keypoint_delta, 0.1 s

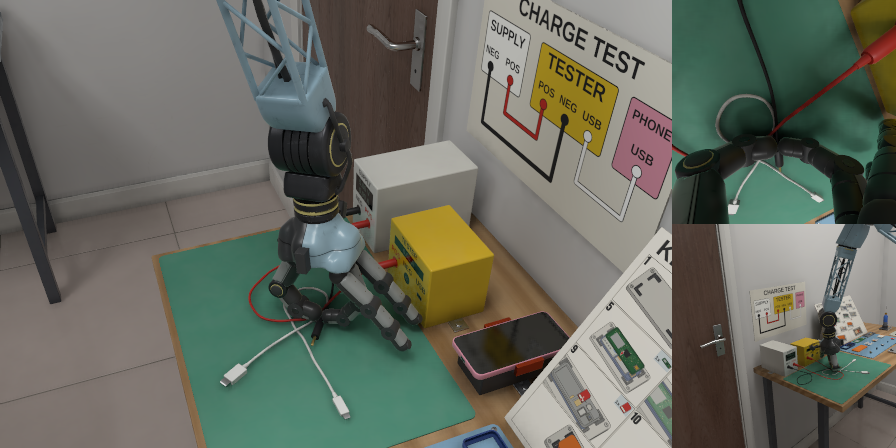R -11 687 675, 7 99 -16, 93 -12 -34, 0, tips 0 -20 155, 30 121 160, 0 3 158, -30 121 160. Camera 692, 0 60 80, 100 0 0

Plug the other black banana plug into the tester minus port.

R502504500500500498500500498t500504501i500492506m500496498r500492506
